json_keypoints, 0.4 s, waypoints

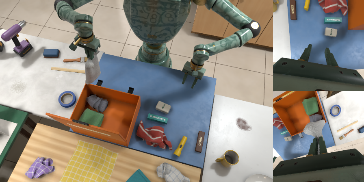R 489 -262 394, 10 -2 -99, -22 -98 0, 8. L 435 257 199, 35 -12 -93, -31 -95 0, 45. Base. Camera 1150 134 1368, -46 -12 -88, -21 98 -2
{"right": {"points": [477.3, -259.2, 513.7, 492.3, -248.2, 394.3, 486.2, -275.2, 394.3]}, "left": {"points": [392.1, 270.8, 310.8, 424.4, 225.7, 199.5, 444.7, 287.4, 199.4]}, "base": [0.0, 0.0, 0.000]}

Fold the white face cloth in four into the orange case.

{"right": {"points": [477.4, -257.8, 514.1, 492.1, -248.3, 394.7, 486.5, -272.6, 394.7]}, "left": {"points": [392.2, 271.9, 310.5, 424.4, 226.6, 199.4, 444.7, 288.3, 199.1]}, "base": [43.7, 11.5, 0.078]}
